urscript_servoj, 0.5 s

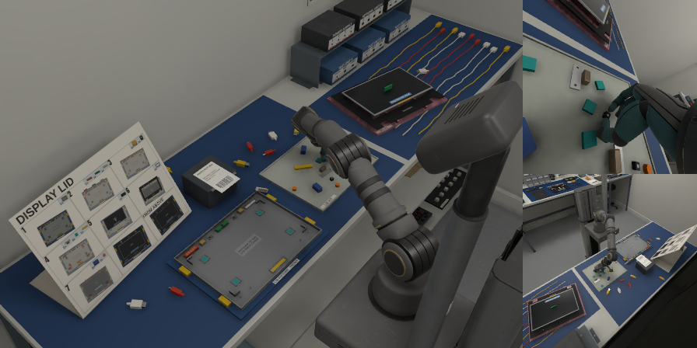R joints 14 59 -22 60 -19 70 108, 481 -324 7, 0 0 -100, -61 -80 -1, 8, tips 15 25 91, 15 54 92, 5 36 62. Torso joints 536. Base. Camera -202 814 1169, 48 -55 -68, -76 -65 0
servoj([0.2531, 1.0330, -0.3795, 1.0556, -0.3241, 1.2252, 1.8801])
rq_move(231)
set_thumb([0.015, 0.025, 0.091])
set_index([0.015, 0.054, 0.092])
set_middle([0.005, 0.036, 0.062])
set_torso([0.536])
set_base([0.000, 0.000, 0.0000])

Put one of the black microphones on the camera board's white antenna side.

servoj([0.2546, 1.0454, -0.3783, 1.0419, -0.3217, 1.2302, 1.8859])
rq_move(250)
set_thumb([0.014, 0.029, 0.091])
set_index([0.016, 0.049, 0.092])
set_base([0.000, 0.000, -0.0001])
